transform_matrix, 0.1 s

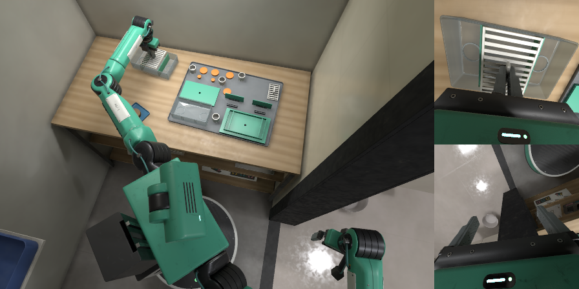R 434 -334 1092, 0 0 -100, -53 85 0, 110. L 323 890 882, 0 0 -100, 60 -80 0, 5. Base. Camera 111 -166 2014, 19 34 -92, 85 -52 -1
right matrix: -0.846 -0.533 -0.004 0.434 -0.533 0.846 -0.001 -0.334 0.004 0.001 -1.000 1.092; gripper: 0.110
left matrix: 0.797 0.604 0.005 0.323 0.604 -0.797 -0.002 0.890 0.003 0.005 -1.000 0.882; gripper: 0.005
base: 0.000 0.000 0.000

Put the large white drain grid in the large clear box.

right matrix: -0.846 -0.533 -0.004 0.434 -0.533 0.846 0.000 -0.334 0.003 0.002 -1.000 1.092
left matrix: 0.797 0.604 0.005 0.323 0.604 -0.797 -0.002 0.890 0.003 0.005 -1.000 0.876; gripper: 0.000
